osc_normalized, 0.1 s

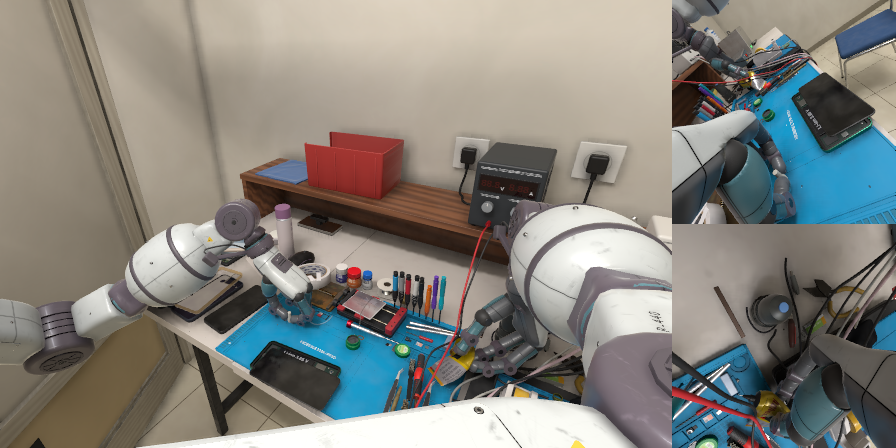R 745 -426 51, -54 53 -65, 15 -70 -70, 11, tips 21 33 154, 30 66 156, 6 62 155. L 684 -53 5, 3 1 -100, -14 99 0, 0, tips 25 -44 133, 27 -70 136, 9 -56 79. Camera 241 -473 560, 74 49 -47, 54 -84 -2

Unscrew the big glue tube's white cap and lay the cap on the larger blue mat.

[0.000, 0.000, 0.000, 0.000, 0.000, 0.000, 0.73, -0.003, -0.017, 0.003, 0.001, 0.049, 0.001, 0.000, 0.034, 0.003, 0.000, 0.000, 0.000, 0.000, 0.000, 0.000, 1.00, 0.000, 0.006, 0.003, 0.000, -0.009, 0.003, 0.000, 0.000, 0.000]
